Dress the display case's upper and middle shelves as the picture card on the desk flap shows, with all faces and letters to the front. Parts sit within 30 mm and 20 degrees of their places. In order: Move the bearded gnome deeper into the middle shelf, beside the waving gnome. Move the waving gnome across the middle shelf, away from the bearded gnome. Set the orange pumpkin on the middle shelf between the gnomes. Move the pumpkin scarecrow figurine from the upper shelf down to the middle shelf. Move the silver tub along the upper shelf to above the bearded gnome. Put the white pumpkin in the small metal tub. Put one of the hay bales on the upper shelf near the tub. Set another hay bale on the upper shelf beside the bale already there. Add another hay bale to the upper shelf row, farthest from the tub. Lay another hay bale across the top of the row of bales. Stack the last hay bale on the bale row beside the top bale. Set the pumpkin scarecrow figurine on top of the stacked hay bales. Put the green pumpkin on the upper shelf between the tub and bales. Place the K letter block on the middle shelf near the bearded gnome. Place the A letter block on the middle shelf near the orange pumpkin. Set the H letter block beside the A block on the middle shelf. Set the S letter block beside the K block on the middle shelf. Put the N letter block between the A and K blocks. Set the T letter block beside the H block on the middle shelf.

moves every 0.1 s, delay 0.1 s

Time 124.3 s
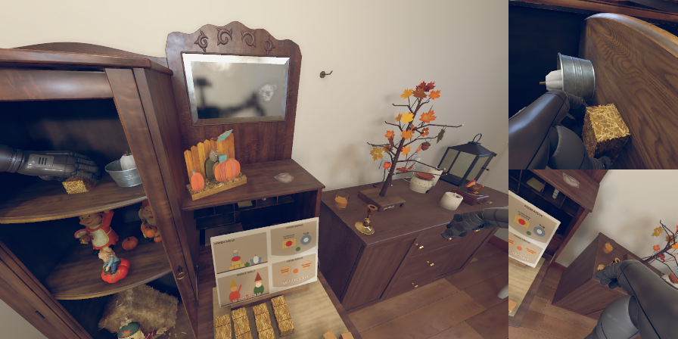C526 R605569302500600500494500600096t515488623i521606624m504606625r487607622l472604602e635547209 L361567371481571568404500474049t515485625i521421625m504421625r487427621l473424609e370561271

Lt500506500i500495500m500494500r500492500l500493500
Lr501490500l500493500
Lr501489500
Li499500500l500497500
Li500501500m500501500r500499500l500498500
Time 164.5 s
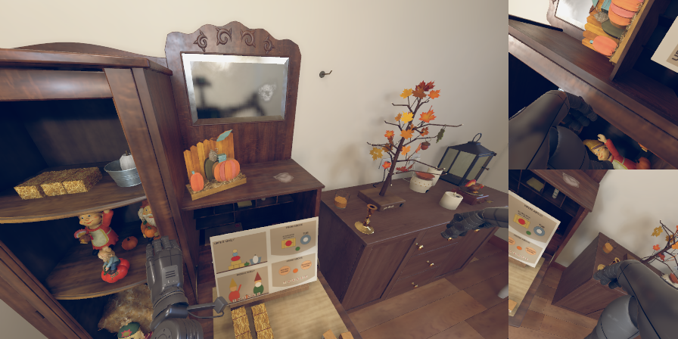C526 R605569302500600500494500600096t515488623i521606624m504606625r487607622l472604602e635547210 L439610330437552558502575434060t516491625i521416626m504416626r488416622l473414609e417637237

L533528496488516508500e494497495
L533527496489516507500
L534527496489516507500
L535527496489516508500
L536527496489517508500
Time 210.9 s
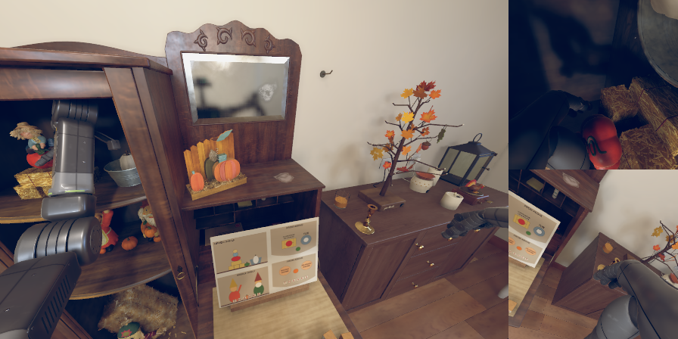C526 R605569301500600500494500600096t515488623i521606624m504606625r487607622l472604602e635547209 L351546371426562474533500406096t515516621i520394624m504389623r488390620l472392600e408569309

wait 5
L500499499
hold
hold
L499499499500501500500t500499500m500501500l500502501
L501499498500503503500t500492503i501507501m500507502r500506502l500506504
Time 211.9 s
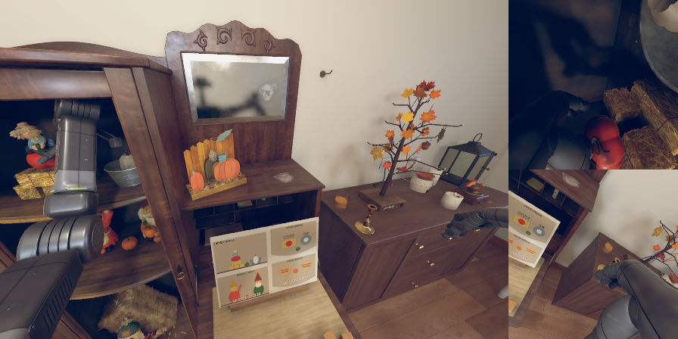C526 R605569301500600500494500600096t515488623i521606624m504606625r487607622l472604602e635547209 L353544371426562474533500406096t515516621i520394624m504389623r488390620l472392600e409568310

L503500497501505507500t500487503i501513501m500512502r500512502l500510506
L507501494503509510500i500511500m500511501
L510502490504513511500t500493501i500507499m500510501r500510500l500507503
L515504484505516510500t500496500m500511500r500512500l500508504
L519507480505518508500t500492500i500505500m500511500r500511500l500508503
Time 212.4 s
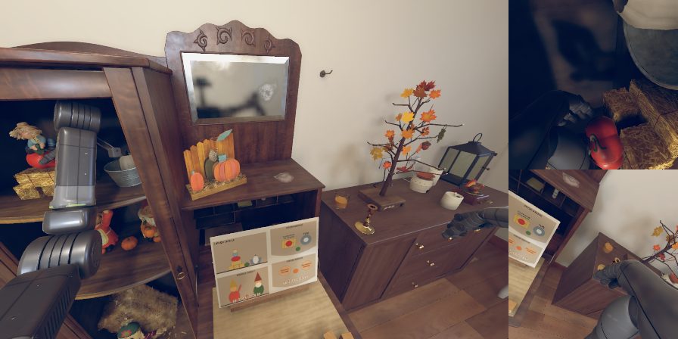C526 R605569301500600500494500600096t515488623i521606624m504606625r487607622l472604602e635547209 L355545370417553485521506402083t515503624i521408625m504403625r488402622l472403606e406578306

L522510475505519504500t500491500m500505500r500505500
L524511471505519501500t500496500m500503500r500502500
L527513468506518497500t500497500
L529515467506518495500t500496500i500503500m500502500
L531517468505518492500t500499500i500501500m500501500
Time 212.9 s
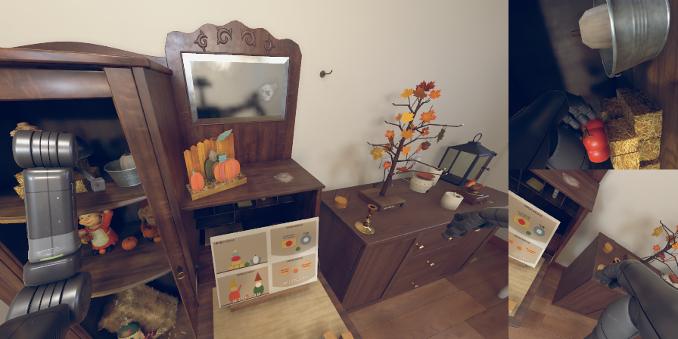C526 R605569301500600500494500600096t515488623i521606624m504606625r487607622l472604602e635547209 L368550357414548521486518403066t515494625i521413625m504413625r488413622l472411609e403601294

L531518469504518490500t500496500i500503500m500501500
L532519470503517488500t500501500i500499500m500499500
L531520471502517488500t500501500
L531522473500516487500t500501500
L531523476499516486500e515515495
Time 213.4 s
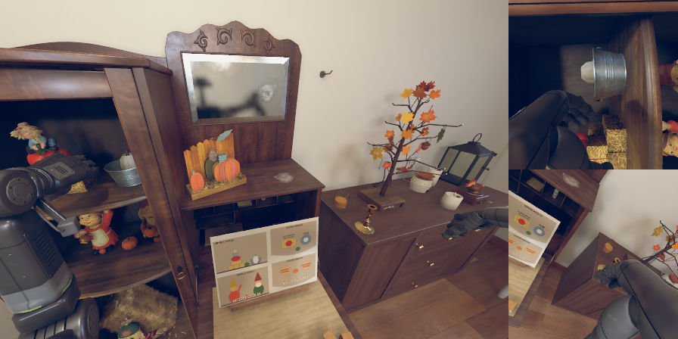C526 R605569301500600500494500600096t515488623i521606624m504606625r487607622l472604602e635547209 L382558345431556545464528411063t515492625i521414625m504413625r488413622l472411609e407610289

L532524478497516485500e506514489
L532524481496515485500e497514482
L532525483494515485500e490514475
L532526485493514485500m500501500e487513471
L533527487491514486500e484512467
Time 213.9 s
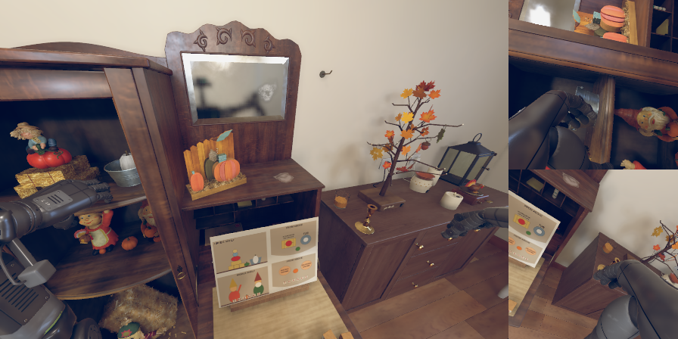C526 R605569301500600500494500600096t515488623i521606624m504606625r487607622l472604602e635547209 L401571333462572558447534422064t515493625i521414625m504413625r488413622l472411609e407619279

L534528489490513486500e483510466
L533527491489512487500e484507467
L532527493489510489500e485505469
L532527495488509490500e483501469
L534530496487508491500e479497469
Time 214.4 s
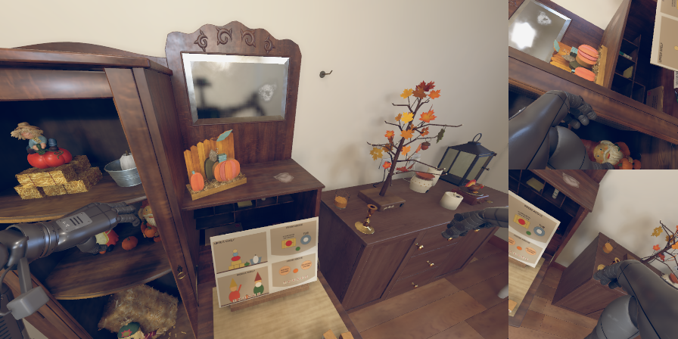C526 R605569301500600500494500600096t515488623i521606624m504606625r487607622l472604602e635547210 L417584328486585551440534427064t515493625i521414625m504414625r488413622l472411609e401622266

L538533496486506490500e485497474
L541536496485505490500e500505486
L544536497485502491500e514512496
L545537499486500492500e522515500
L545536499487498493500e525516500
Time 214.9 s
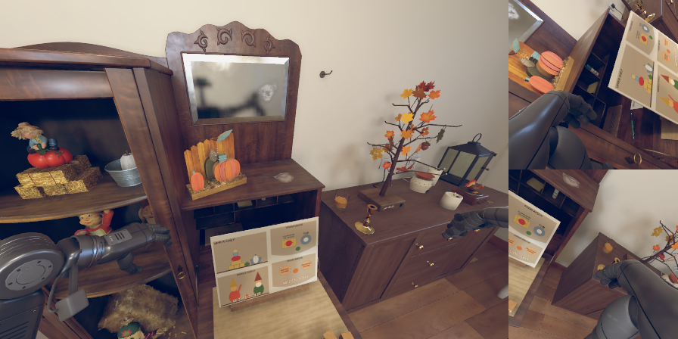C526 R605569302500600500494500600096t515488623i521606624m504606625r487607622l472604602e635547210 L437601325505596529438526426064t515493625i521414625m504414625r488413622l472411609e398624257

L546537498487496494500e527517499
L546535497488493495500e530517499
L547534496489492496500e532517497
L548533495490491497500e535517497
L548532494491490498500e537516496
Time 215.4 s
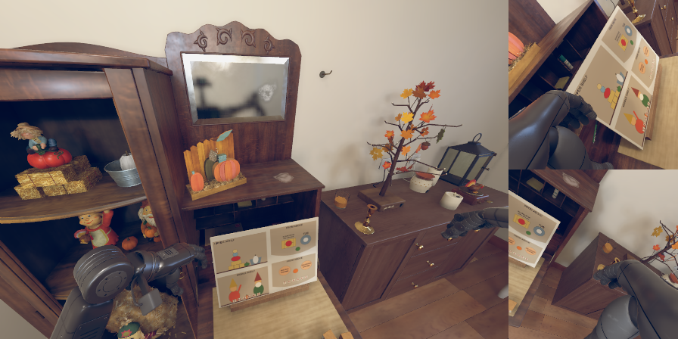C526 R605569301500600500494500600096t515488623i521606624m504606625r487607622l472604602e635547209 L462620322513599508448513416064t515493625i521414625m504414625r488413622l472411609e415633256

L549530492491489499500e539515497
L550528491492489501500e538511498
L551526490492489502500e528505506
L551525489492489503500e518499516
L551525488492489503500e514496524
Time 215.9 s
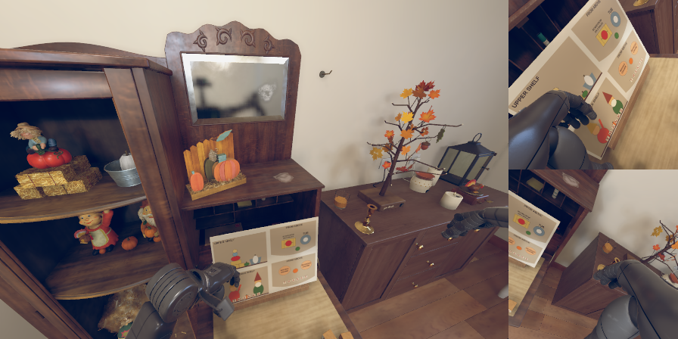C526 R605569301500600500494500600096t515488623i521606624m504606625r487607622l472604602e635547210 L484633318512599496462501407064t515493625i521414625m504414625r488413622l472411609e428638256

L551524487493489503500e517495527
L551525486493489503500e523495525
L551527485494489502500e532499513
L549529485496489500500e537503496
L546531485499489498500e535506484
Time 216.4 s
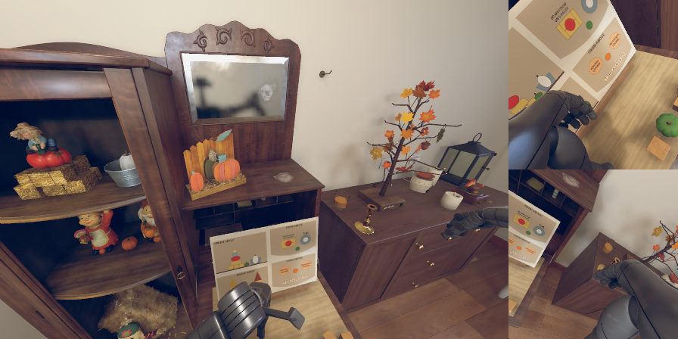C526 R605569301500600500494500600096t515488623i521606624m504606625r487607622l472604602e635547210 L510646311508599486481488403064t515493625i521414625m504414625r488413622l472411609e439636266

L541535486502489494500e524507476
L535538488506490491500e513508473
L524534492508492490500
L514527496508495491500
L506518499506497493500
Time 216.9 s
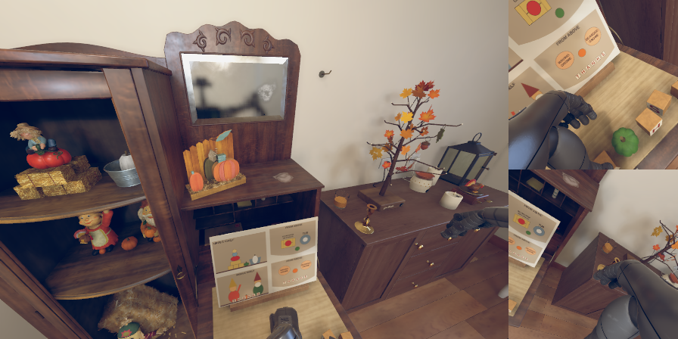C526 R605569301500600500494500600096t515488623i521606624m504606625r487607622l472604602e634547210 L529663305519598493497493400064t515493625i521414625m504414625r488413622l472411609e448639256

L502512499504498495500
hold
hold
hold
hold
hold
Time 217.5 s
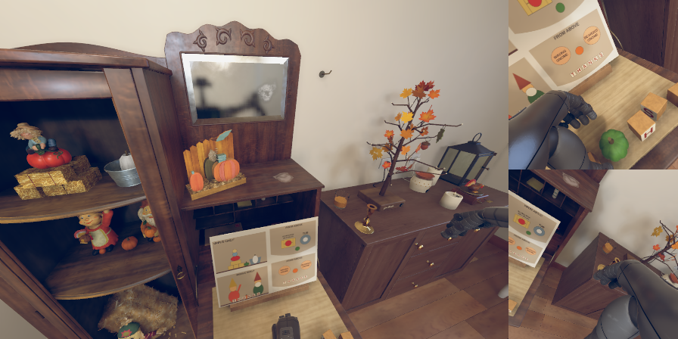C526 R605569301500600500494500600096t515488623i521606624m504606625r487607622l472604602e634547210 L532668304526597500500500400064t515493625i521414625m504414625r488413622l472411609e446640252

L499500503
L498500503
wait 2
L499499501
hold
L500501501
L502510501
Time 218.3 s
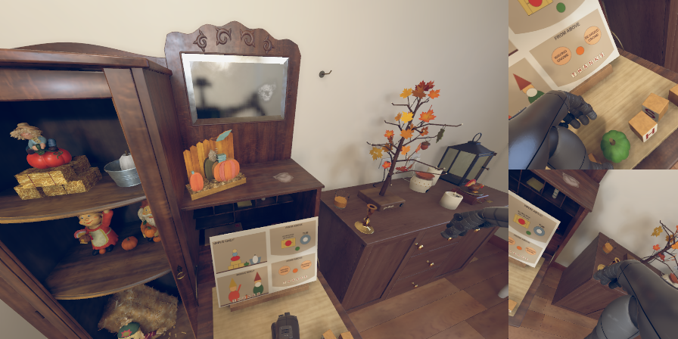C526 R605569301500600500494500600096t515488623i521606624m504606625r487607622l472604602e634547210 L531668305526597500500500400064t515493625i521414625m504414625r488413622l472411609e446640252

L505520501
L506525501
L506525501
L505522500e504499501
L504517500
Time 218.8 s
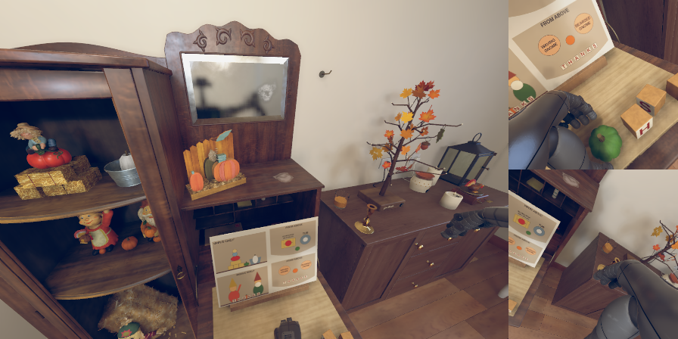C526 R605569302500600500494500600096t515488623i521606624m504606625r487607622l472604602e634547210 L534679305526597500500499400064t515493625i521414625m504414625r488413622l472411609e448640251

L502509501
hold
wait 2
Lt500495500i500506500m500506500r500506500l500506500
Lt500490500i500511500m500511500r500511500l500512500
Lt500489500i500512500m500512500r500512500l500512500
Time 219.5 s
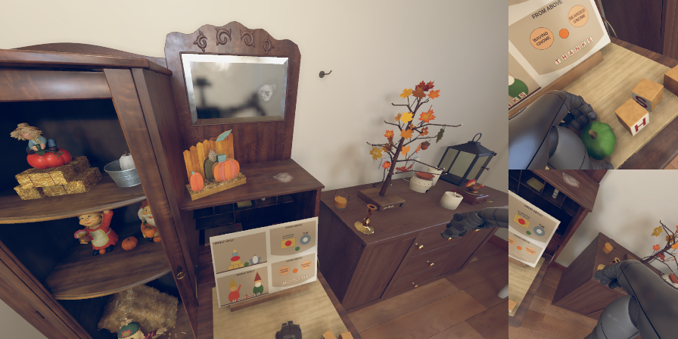C526 R605569302500600500494500600096t515488623i521606624m504606625r487607622l472604602e634547210 L535682305526597500500500400061t515492625i521415625m504415625r488414622l473413609e448640251

Lt500491500i500505500m500505500r500505500l500504500
Lt500501500i500501500r500505500l500504500
Lt500496499i500503499r500505500l500504500
Lt501491498i500506499m500502499r500504500
Lt501486498i500508499m500503499
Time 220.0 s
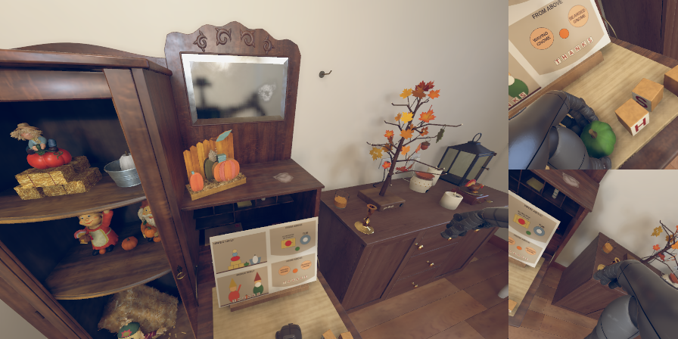C526 R605569302500600500494500600096t515488623i521606624m504606625r487607622l472604602e634547210 L535682305526597500500500400045t515484624i521424625m504425625r488428622l473426609e448640251

Lt501488498
Lt501486498i500510499m500505499r500503500l500502500
L500495501i499511498l500503500
L500487501
L500481501
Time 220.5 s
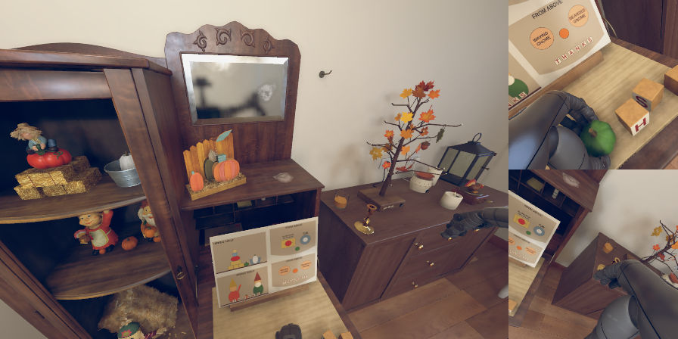C526 R605569301500600500494500600096t515488623i521606624m504606625r487607622l472604602e634547210 L535681305526597500500500400042t515483624i521424625m504426625r488431622l473429609e448640251

L499481501
L499486500
L499492500
hold
hold
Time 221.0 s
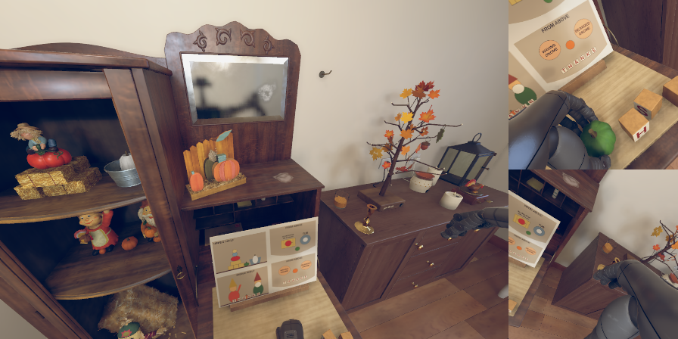C526 R605569302500600500494500600096t515488623i521606624m504606625r487607622l472604602e634547210 L535674305526597500500500400042t515483624i521425625m504426625r488432622l473430609e449640251

L499500501
L499498501
L496490502501500498500
L492479503502500496500
L480469506504498494500e481501501
L470463510506495494500e475500499
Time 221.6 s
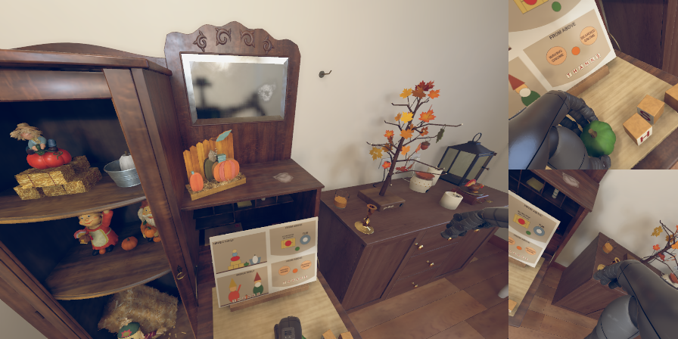C526 R605569301500600500494500600096t515488623i521606624m504606625r487607622l472604602e634547210 L533669305529596502500502400042t515483624i521425625m504426625r488432622l473430609e447640251

L459462513508490494500e473500495
L454463515508487495500e474499492
L452467516509485497500e476499492
L452468518509484498500
L451469518509483499500
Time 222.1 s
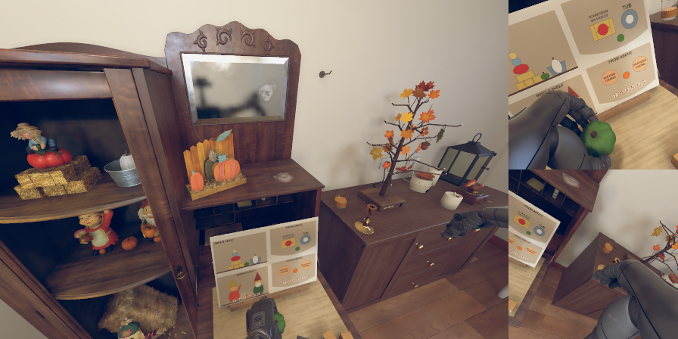C526 R605569302500600500494500600096t515488623i521606624m504606625r487607622l472604602e635547210 L513651313535591521519515403042t515483624i521425625m504426625r488432622l473430609e434640249

L452469519509483500500
L453468519509483501500t500486498i500510499e489498501
L454468520509483502500e492498505
L455466521509483502500e496498509
L456465521509482503500e500498512
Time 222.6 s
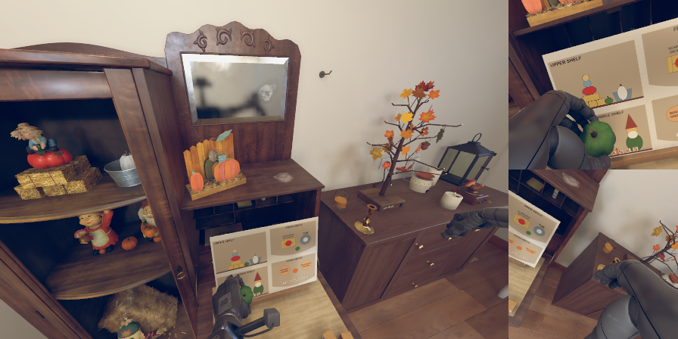C526 R605569302500600500494500600096t515488623i521606624m504606625r487607622l472604602e635547210 L488634323524586545548530417042t515483624i521425626m504426625r488432622l473430609e427639248

L457464520508482504500e502498516
L458462519507482504500e506498518
L458461518506483503500e516501513
L458461517506483503500e518500515
L458460515505483503500
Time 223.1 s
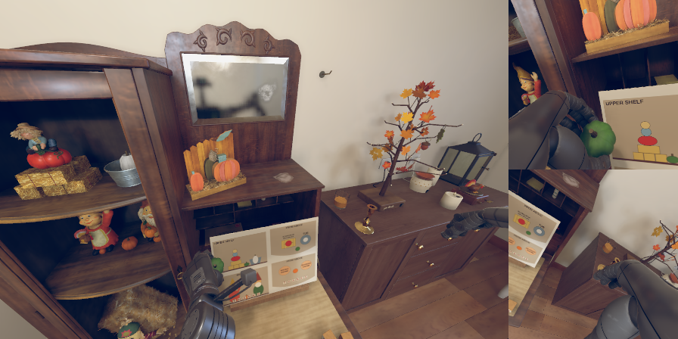C526 R605569301500600500494500600096t515488623i521606624m504606625r487607622l472604602e635547210 L469617332506581558565541436042t515483624i521425626m504426625r488432622l473430609e429638254

L458459514504483502500
L457458511502484500500
L457459508501484499500e505486538
L457458505501485497500e507484539
L456458503501485496500e519485535
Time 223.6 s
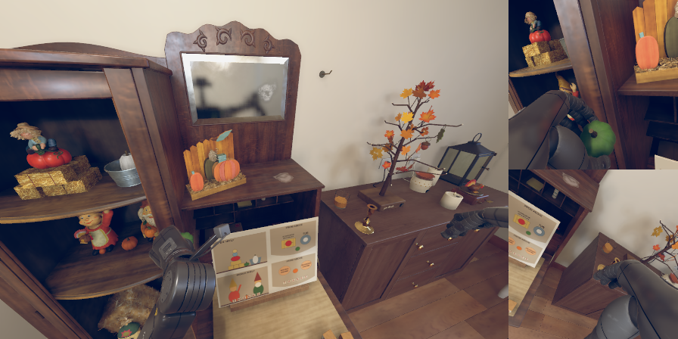C526 R605569301500600500494500600096t515488623i521606624m504606625r487607622l472604602e635547210 L448597337488578561580544458042t515483624i521425626m504426625r488432622l473430609e435635268

L454458501500486494500e533485534
L454459499500486492500e539480536
L453461499500487491500e535473539
L452463499499488491500e528465542
L450466501498489491500e517460543
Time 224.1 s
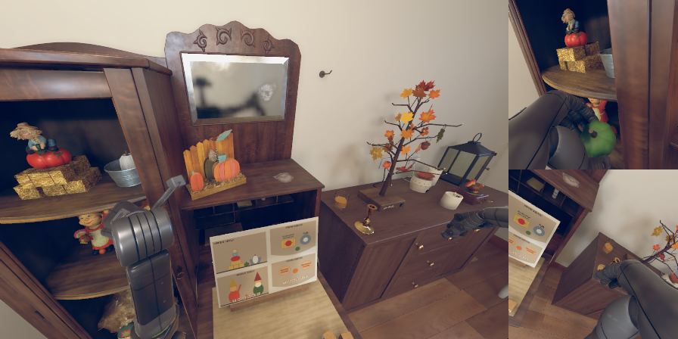C526 R605569301500600500494500600096t515488623i521606624m504606625r487607622l472604602e635547210 L426577337485580558592533478042t515483624i521425626m504426625r488432622l473430609e448625286

L448468503498490491500e507456542
L447472508498491491500e495456538
L449476512497492491500e485459532
L451482516495493492500
L452487520494494493500
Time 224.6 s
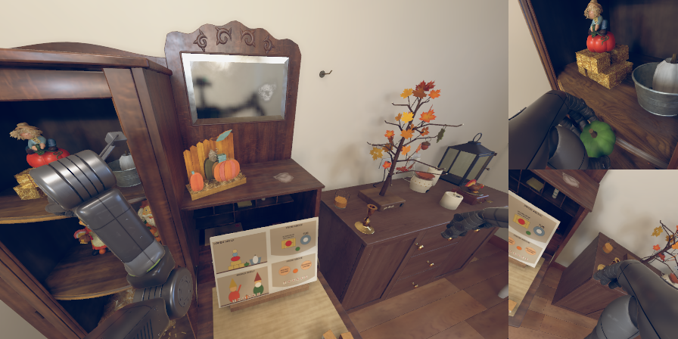C526 R605569301500600500494500600096t515488623i521606624m504606625r487607622l472604602e635547209 L402564339491585552598516491042t515483624i521425626m504426625r488432622l473430609e450604305

L454492523493495494500
L457496525492496494500
L460501526488496494500
L463506526485495494500
L474509519487496496500
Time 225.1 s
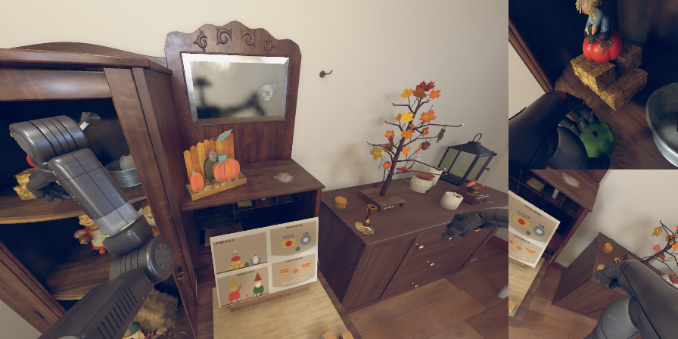C526 R605569301500600500494500600096t515488623i521606624m504606625r487607622l472604602e635547209 L381563351499594534600502497042t515483624i521425626m504426625r488432622l473430609e436587314

L487511511491497498500t502486498i499510498m500504500
L495512504
L498511501
L499507499
hold
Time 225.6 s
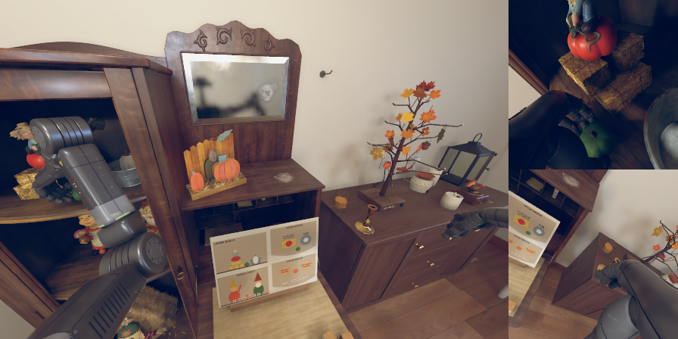C526 R605569301500600500494500600096t515488623i521606624m504606625r487607622l472604602e635547209 L377568353500596526600500500042t515483624i520425626m504426626r488432622l473430609e434586314

hold
hold
L499500500499500500500t500493499i500505499m500502499
Lt500499500i500500501m500500501
Lt500501500i500499500m500499500r500499500l500499500
Lt500502500i500499500m500498500r500498500l500498500
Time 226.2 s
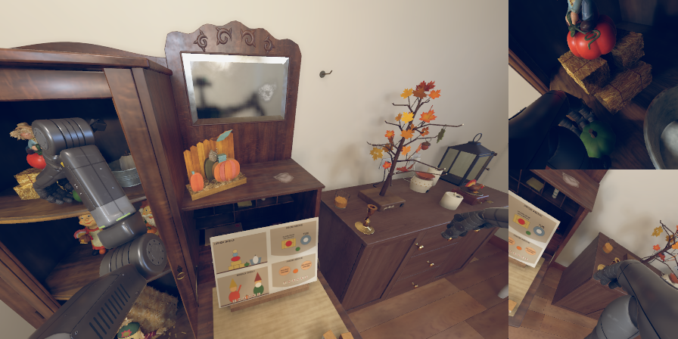C526 R605569301500600500494500600096t515488623i521606624m504606625r487607622l472604602e635547209 L377568353500597526600500500044t516484624i521423626m504426626r488432622l473430609e434587313

Lt500502500i500498500m500498500r500497500l500497500
Lt500503500i500497500m500497500r500496500l500496500
Lt500507500i500492500m500491500r500488500l500487500
Lt500507500i500492500m500490500r500487500l500484500
Lr500488500
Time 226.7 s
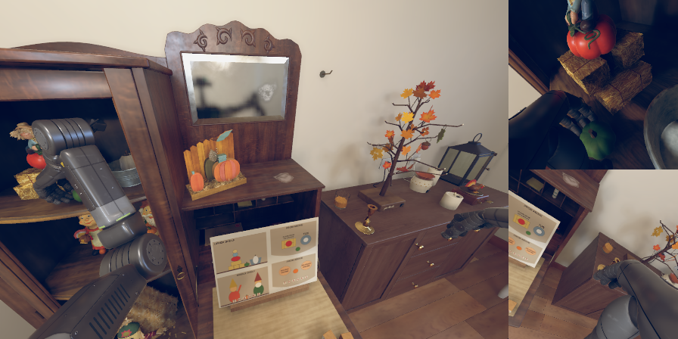C526 R605569301500600500494500600096t515488623i521606624m504606625r487607622l472604602e635547209 L377568353500597526600500500060t516491625i521416626m504417626r488420622l473415610e434587313

Lm500497499
hold
Lt499500500
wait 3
L499499500
L498498495
L497495487
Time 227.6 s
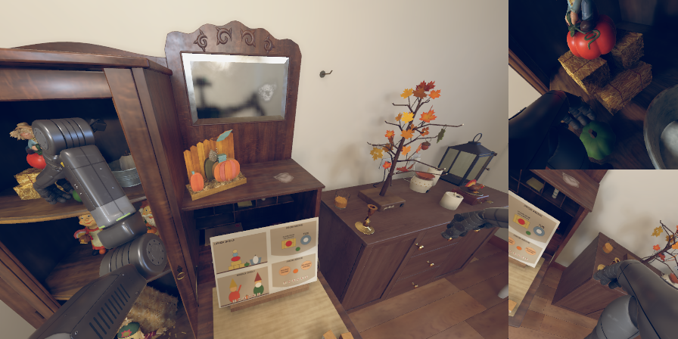C526 R605569301500600500494500600096t515488623i521606624m504606625r487607622l472604602e635547209 L377568353500597526600500500064t515493625i521414626m503414625r488413622l473411609e434587313

L495492478501499501500
L495490471501498502500
L497492472502498504500e502505499
L501495478502498505500e510506499
L503499487502498504500e511506499
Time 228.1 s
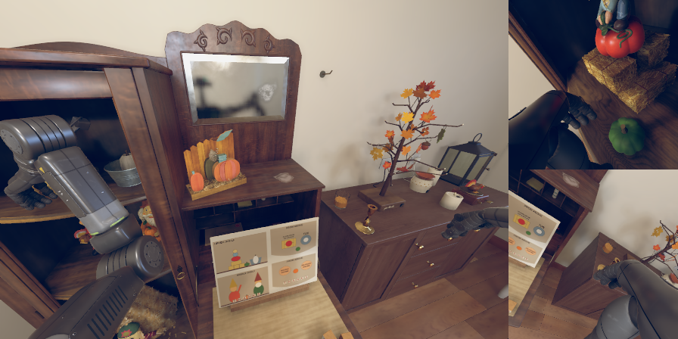C526 R605569301500600500494500600096t515488623i521606624m504606625r487607622l472604602e635547209 L376565342496596528600504502064t515493625i521414626m503414625r488413622l473411609e433588313

L502499494
hold
hold
hold
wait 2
L499500499
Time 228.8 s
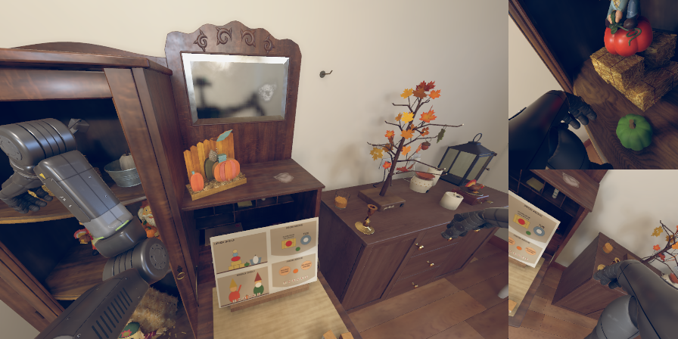C526 R605569301500600500494500600096t515488623i521606624m504606625r487607622l472604602e635547209 L377565340493595529600507504064t515493625i521414626m503414625r488413622l473411609e436590313

L499500498
hold
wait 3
Lt500502500i501497500m501499500r500501500l499500500
Lt500508501i501491501m501494501r500516496l500508501
Lt500514500i502485500m502487501r501539478l504533496
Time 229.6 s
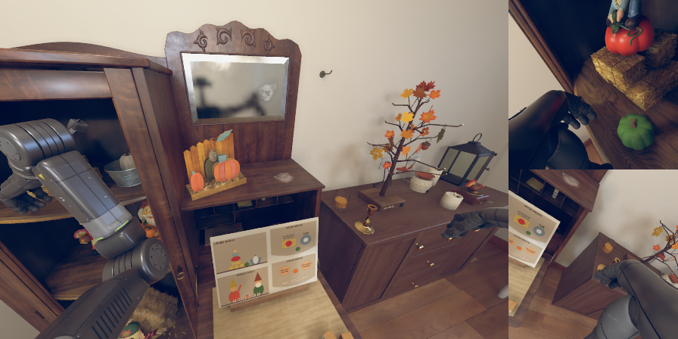C526 R605569301500600500494500600096t515488623i521606624m504606625r487607622l472604602e635547209 L377565340493595529600507504065t515493625i521413626m504413625r488413622l473411609e436590312

Lt500515498i502486498m502483500r502541459l506546475
Lt501511498i502491498m502487499r502527456l504537452
Lm501493499r501508471l502514459
Ll500499479
Lt500501500l500498494
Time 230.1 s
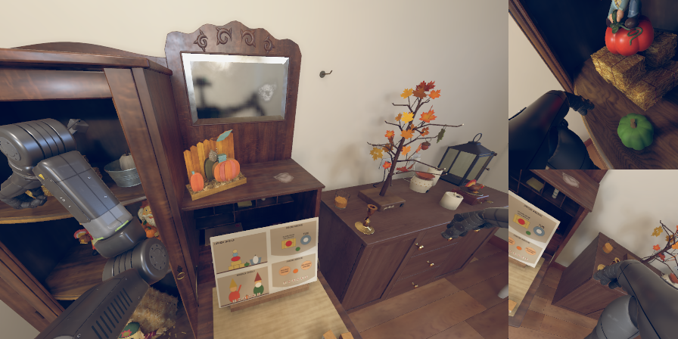C526 R605569301500600500494500600096t515488623i521606624m504606625r487607622l472604602e635547209 L377565340493595529600507504096t515512623i524394624m506395625r490461573l478463568e436590312

L500500499500500501500t500492501i500502501m500503500r500500496l500500496
L507503492501499505500t500486501i500508501m500509500
L516507485502499509500t500487501i500511501m500512500
L528514481503500512500t500490501i500512500m500512500
L536520481503502513500t500494501i500511500m500512500
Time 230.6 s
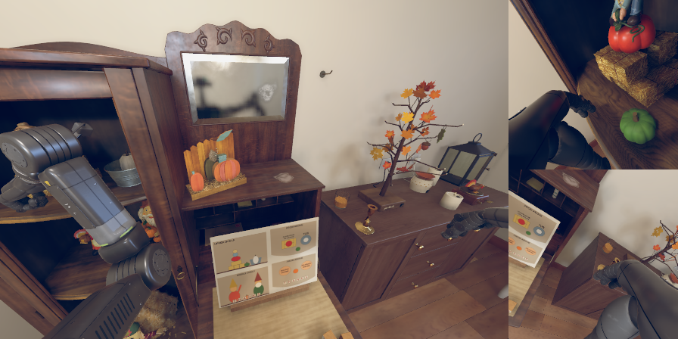C526 R605569301500600500494500600096t515488623i521606624m504606625r487607622l472604602e635547209 L379566337487594530599513505084t515502624i524403626m506403625r490460566l478461560e438595310

L540525485504503512500t500499498i500511500m500512500
L539526489504505510500t499499498i500511500m500512500e524546465
L540530493504506508500t499493499i500504500m500505500e512546458
L542534495504507507500t500489500i500504500m500504500e504547451
L544538497504509505500t500496500e501544446
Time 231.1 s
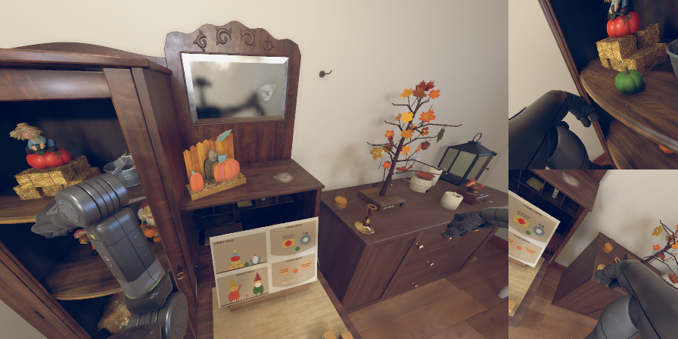C526 R605569301500600500494500600096t515488623i521606624m504606625r487607622l472604602e635547209 L400579330470587539594533500057t515491624i524419626m506420625r490460566l478461560e449622290

L545540500505510502500e500538444
L544542502505511500500t500501500e497532445
L543542503504512498500t500494500i500503500m500502500r500499499e500526446
L542543504503513496500t500498500i500501500m500499500r500499500e496521449
L541542504502514495500t500497500i500501500m500501500e492515454
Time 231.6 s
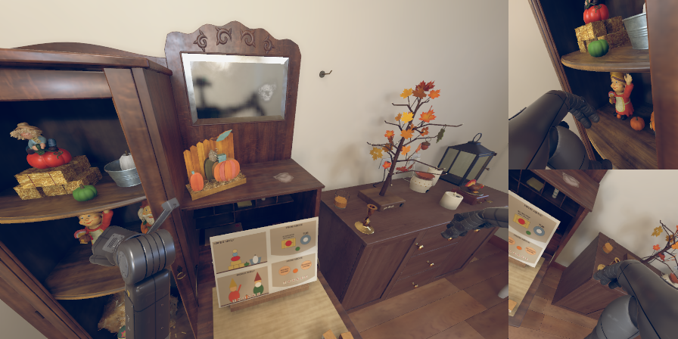C526 R605569301500600500494500600096t515488623i521606624m504606625r487607622l472604602e635547210 L422598331475583551592536486048t515486625i524423626m506423625r490460566l478461560e448637263

L540543504500514495500i500499500m500499500e493512456
L540543503498514494500e500508458
L541542501496515494500e504505461
L541541498495515494500e500504466
L542541495493516495500e488503475
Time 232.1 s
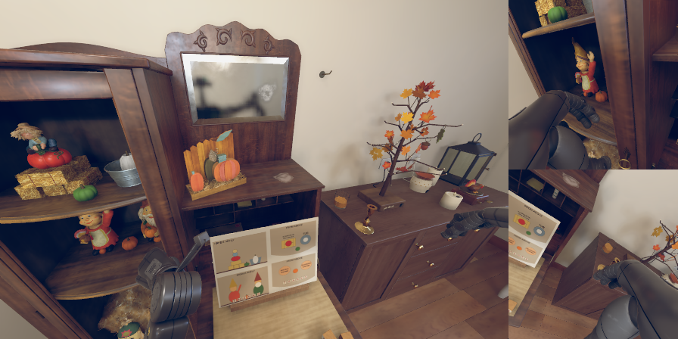C526 R605569302500600500494500600096t515488623i521606624m504606625r487607622l472604602e635547210 L441617332493584553590529466048t515485625i524422626m506422625r490460566l478461560e447641247

L541540493492516495500e485501481
L540539490490516496500e482500487
L540538487489517496500e483499491
L538535484488517497500e487499491
L535532481488518498500e492500490
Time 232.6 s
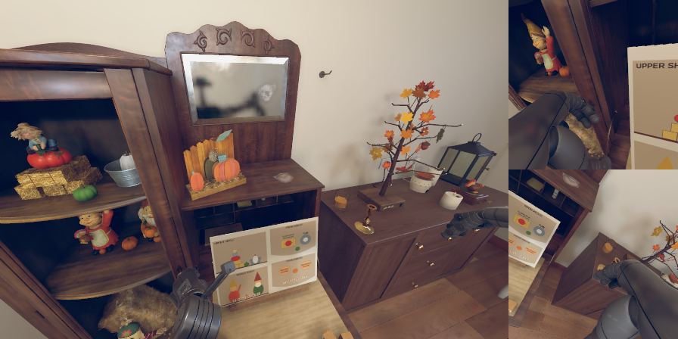C526 R605569302500600500494500600096t515488623i521606624m504606625r487607622l472604602e635547210 L462637327512591540579516440048t515485625i524422626m506422625r490460566l478461560e440641238

L533529479488518499500e486499497
L530526477489518499500e484499499
L527523475489517500500e488498497
L525522473488518500500
L525521471489518501500
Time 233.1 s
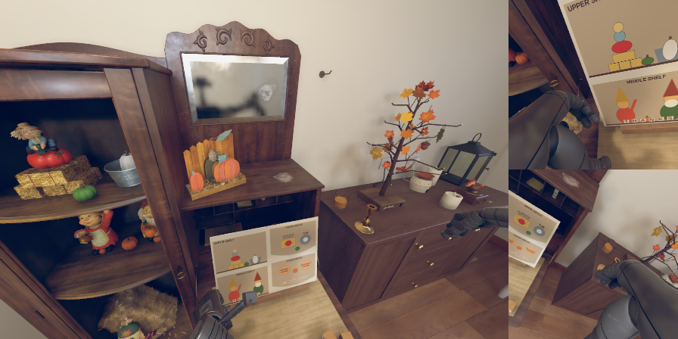C526 R605569302500600500494500600096t515488623i521606624m504606625r487607622l472604602e635547210 L480652314522597514555500417048t515485625i524422626m506422625r490460566l478461560e434641234

L524521469490518503500
L523521467492518506500
L522522467494517509500
L518522472498513512500
L513519480503508513500e502500497
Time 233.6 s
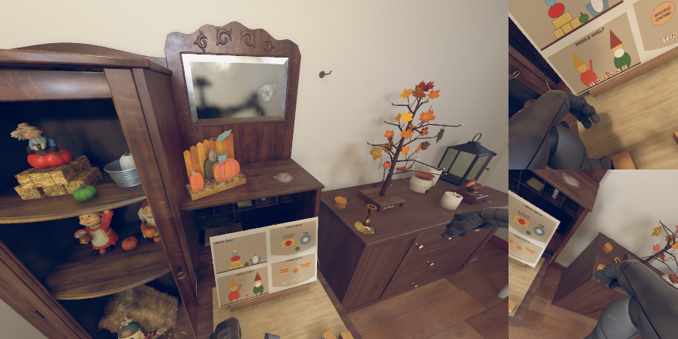C526 R605569302500600500494500600096t515488623i521606624m504606625r487607622l472604602e635547210 L491662298515599496531491405048t515485625i524422626m506422625r490460566l478461560e433640231

L507513489504504510500e500500502
L502507496504501507500e498501506
L500503500e499501506
hold
hold
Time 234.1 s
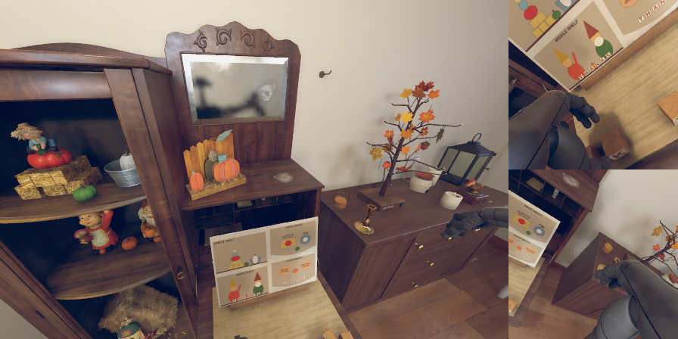C526 R605569302500600500494500600096t515488623i521606624m504606625r487607622l472604602e635547210 L494668293500600500525500403048t515485625i524422626m506422625r490460566l478461560e433640232

hold
hold
hold
L499500502
hold
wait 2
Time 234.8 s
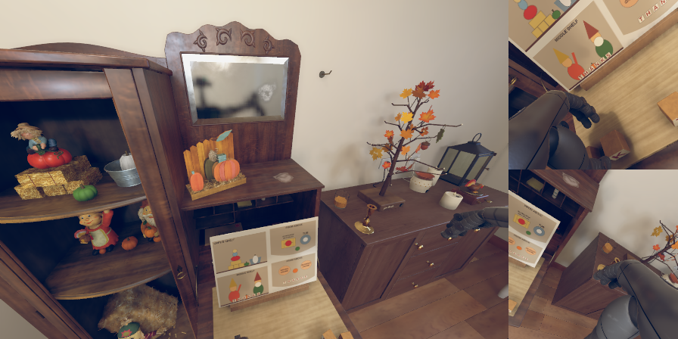C526 R605569302500600500494500600096t515488623i521606624m504606625r487607622l472604602e635547210 L494668293500600500525500403048t515485625i524422626m506422625r490460566l478461560e433640232

L500510501
L500521501
L499528501
L499526501
L499522501
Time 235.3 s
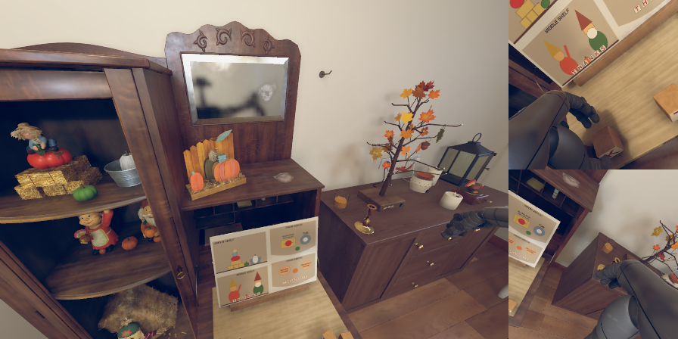C526 R605569302500600500494500600096t515488623i521606624m504606625r487607622l472604602e635547210 L494676293500600500525500403048t515485625i524422626m506422625r490460566l478461560e432640231

L499518501
L499510501
hold
hold
Lt500497500i500503500m500503500
Lt500491500i500509500m500508500
